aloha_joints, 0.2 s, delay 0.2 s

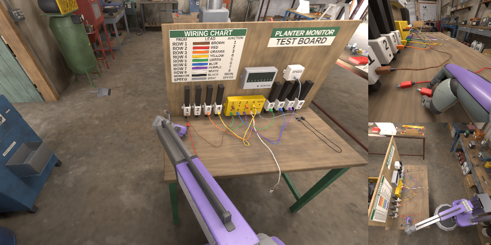R joints -12 77 287 -50 -85 156, 835 -1 875, 52 -31 -80, -53 -85 -2, 6, tips 15 30 122, 15 65 123, 6 37 86, -9 31 78, -18 32 70. Torso joints 705. Base. Camera 39 156 1692, 72 -14 -67, -19 -98 0
[-0.217, 1.338, 0.287, -0.864, -1.486, 2.720, 0.06, 0.015, 0.030, 0.122, 0.015, 0.065, 0.123, 0.006, 0.037, 0.086, -0.009, 0.031, 0.078, -0.018, 0.032, 0.070, 0.705, 0.000, 0.000, 0.000]

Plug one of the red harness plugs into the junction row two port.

[-0.217, 1.338, 0.287, -0.863, -1.486, 2.720, 0.00, 0.015, 0.036, 0.122, 0.016, 0.064, 0.122, 0.006, 0.036, 0.087, -0.009, 0.031, 0.077, -0.018, 0.033, 0.070, 0.705, 0.000, 0.000, 0.000]
